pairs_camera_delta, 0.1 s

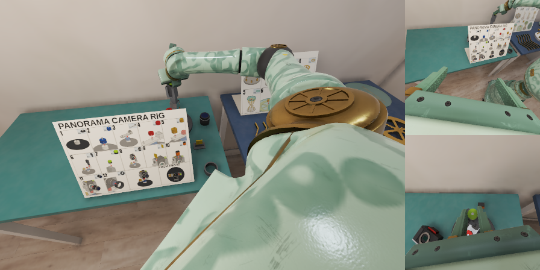R -140 -239 704, -29 -5 96, 91 -32 26, 22. L -539 189 115, 23 -15 96, 94 27 -19, 110. Base. Head -54 50. Camera 620, 0 -64 -77

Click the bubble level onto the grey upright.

R: position x=-1 y=+6 z=+7 rotation rx=-0.9 ry=+0.4 rz=-0.4 grip=-22 | L: position x=+0 y=-1 z=+1 rotation rx=-0.1 ry=+0.0 rz=+0.0 | base forward=+0 left=+0 turn_left=+0.0
